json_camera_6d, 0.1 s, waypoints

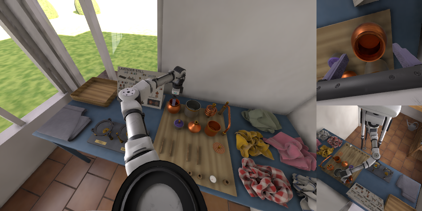R 128 -50 818, 0 68 74, 27 -71 65, 104. Base. Camera 702, 0 -68 -74
{"arm": {"position": [0.128, -0.050, 0.818], "rotation": [-0.963, -0.200, 0.182, 0.270, -0.708, 0.653], "gripper": 0.104}, "base": [0.000, 0.000, 0.000]}

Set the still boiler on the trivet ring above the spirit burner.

{"arm": {"position": [0.127, -0.028, 0.842], "rotation": [-0.963, -0.198, 0.181, 0.269, -0.710, 0.651], "gripper": 0.104}, "base": [0.000, 0.000, 0.000]}
